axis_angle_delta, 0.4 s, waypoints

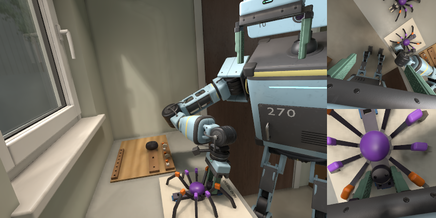R 386 -214 806, 19 -16 -97, -66 -75 -1, 41. L 428 -32 1272, 0 0 -100, 0 -100 0, 110. Base. Camera 888 71 1290, -69 -68 -27, -67 73 -12

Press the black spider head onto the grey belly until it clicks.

right position: 0.0 -0.1 0.1; rotation: 0.41 0.91 -0.02 0.8; gripper: 5.6
left position: 0.3 -0.1 0.0; rotation: 0.48 0.88 -0.04 0.1
base: 0.0 0.0 0.0
